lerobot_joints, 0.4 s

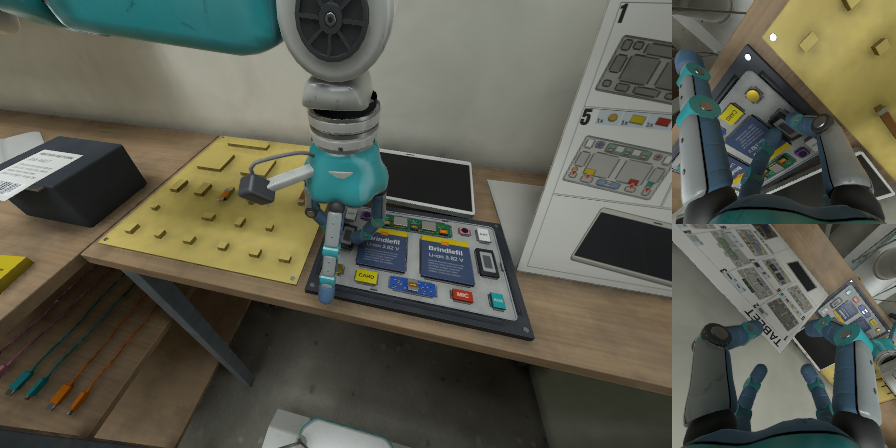R joints 117 52 -85 98 110 -102 -23, 442 -182 382, 10 -26 -96, 1 97 -26, 60, tips 0 -37 123, 36 0 123, 0 36 123, -36 0 123. L joints 65 28 -78 104 66 -83 -2, 365 54 25, 1 -3 -100, 1 100 -3, 11, tips 0 12 124, 91 0 113, 0 -13 124, -87 0 116. Torso joints 429. Base. Head 13 46. Camera 156 18 259, 68 16 -72, 22 -97 0
{"right_j1.pos": 117.2, "right_j2.pos": 52.4, "right_j3.pos": -84.5, "right_j4.pos": 97.7, "right_j5.pos": 109.5, "right_j6.pos": -102.1, "right_j7.pos": -22.6, "right_grip.pos": 47, "right_thumb_x.pos": 0.0, "right_thumb_y.pos": -36.8, "right_thumb_z.pos": 123.0, "right_index_x.pos": 36.4, "right_index_y.pos": 0.0, "right_index_z.pos": 122.7, "right_middle_x.pos": 0.0, "right_middle_y.pos": 36.4, "right_middle_z.pos": 122.7, "right_ring_x.pos": -36.4, "right_ring_y.pos": 0.0, "right_ring_z.pos": 122.7, "left_j1.pos": 65.2, "left_j2.pos": 28.2, "left_j3.pos": -77.7, "left_j4.pos": 104.4, "left_j5.pos": 66.0, "left_j6.pos": -83.3, "left_j7.pos": -1.9, "left_grip.pos": 9, "left_thumb_x.pos": 0.0, "left_thumb_y.pos": 11.7, "left_thumb_z.pos": 123.7, "left_index_x.pos": 90.6, "left_index_y.pos": 0.0, "left_index_z.pos": 113.4, "left_middle_x.pos": 0.0, "left_middle_y.pos": -12.7, "left_middle_z.pos": 123.8, "left_ring_x.pos": -86.6, "left_ring_y.pos": 0.0, "left_ring_z.pos": 115.9, "t1.pos": 429.2, "forward.pos": 0.0, "left.pos": 0.0, "turn_left.pos": 0.0, "pan.pos": 13.0, "tilt.pos": 45.7}

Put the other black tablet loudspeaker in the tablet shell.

{"right_j1.pos": 117.2, "right_j2.pos": 52.3, "right_j3.pos": -84.5, "right_j4.pos": 97.7, "right_j5.pos": 109.6, "right_j6.pos": -102.1, "right_j7.pos": -22.6, "right_grip.pos": 47, "right_thumb_x.pos": 0.0, "right_thumb_y.pos": -36.4, "right_thumb_z.pos": 122.6, "right_index_x.pos": 36.8, "right_index_y.pos": 0.0, "right_index_z.pos": 122.8, "right_middle_x.pos": 0.0, "right_middle_y.pos": 36.8, "right_middle_z.pos": 122.8, "right_ring_x.pos": -36.8, "right_ring_y.pos": 0.0, "right_ring_z.pos": 122.8, "left_j1.pos": 63.2, "left_j2.pos": 30.6, "left_j3.pos": -77.4, "left_j4.pos": 107.2, "left_j5.pos": 62.8, "left_j6.pos": -79.9, "left_j7.pos": -1.7, "left_grip.pos": 0, "left_thumb_x.pos": 0.0, "left_thumb_y.pos": 7.5, "left_thumb_z.pos": 121.5, "left_index_x.pos": 90.5, "left_index_y.pos": 0.0, "left_index_z.pos": 113.7, "left_middle_x.pos": 0.0, "left_middle_y.pos": -5.0, "left_middle_z.pos": 120.0, "left_ring_x.pos": -86.5, "left_ring_y.pos": 0.0, "left_ring_z.pos": 116.0, "t1.pos": 429.1, "forward.pos": 0.0, "left.pos": 0.0, "turn_left.pos": 0.0, "pan.pos": 12.8, "tilt.pos": 45.6}
